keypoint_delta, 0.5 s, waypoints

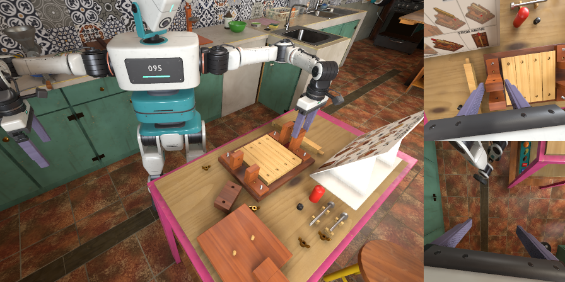R -574 503 490, 0 100 0, 48 0 -88, 128. L 373 533 640, 0 100 0, -82 0 -58, 60. Base. Camera 678, 1 68 73, 100 -1 0

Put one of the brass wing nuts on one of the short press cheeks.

R500500501498501498502499500 L492471444527500508469500495 B500500500
